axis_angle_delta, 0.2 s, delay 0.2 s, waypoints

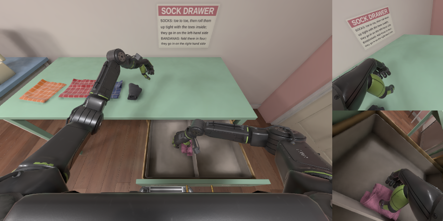R 349 -103 33, -2 -26 -96, 6 96 -27, 50, tips 15 12 124, 21 77 125, 4 78 126, -13 78 122, -27 80 109. L 683 96 319, 4 -37 -93, -92 36 -18, 29, tips 15 -25 124, 21 -69 125, 4 -69 126, -13 -70 122, -28 -71 109. Base. Head 0 52. Camera 99 0 720, 61 0 -79, 0 -100 0

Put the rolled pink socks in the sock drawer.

right position: 0.0 0.3 0.7; rotation: 0.99 -0.10 -0.04 1.9; gripper: 5.8; thumb: 0.0 -0.5 0.1; index: 0.0 0.3 0.0; middle: 0.0 0.2 0.0; ring: 0.0 0.3 0.0; little: 0.0 0.3 0.0
left position: 0.0 0.1 0.0; rotation: -0.07 0.76 0.64 0.8; gripper: 2.8; thumb: 0.0 -0.1 0.0; index: 0.0 0.0 0.0; middle: 0.0 0.2 0.0; ring: 0.0 0.1 0.0; little: 0.0 0.0 0.0
base: 0.0 0.0 0.0
